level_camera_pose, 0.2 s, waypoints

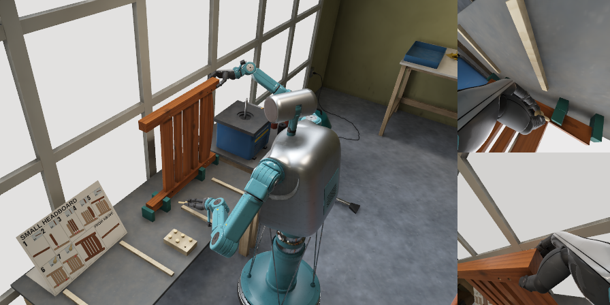R -27 932 1881, -50 34 -80, -85 0 53, 39, tips 15 18 125, 21 71 125, 4 72 125. L -124 1376 1440, -97 14 22, -26 -54 -80, 9, tips 18 -34 124, 19 -60 126, 4 -54 123. Base. Camera 1474, 3 59 81, 100 -6 0
R493733720450534420415500553039t500500500i500500500m500500500 L469844610403514522474446420009t500500500i500500500m500500500 B500500500

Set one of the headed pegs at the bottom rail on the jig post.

R493733720450534420415500553024t503538487i499475492m500485495 L468846615406508533470437428000t501479492i500519492m501501499
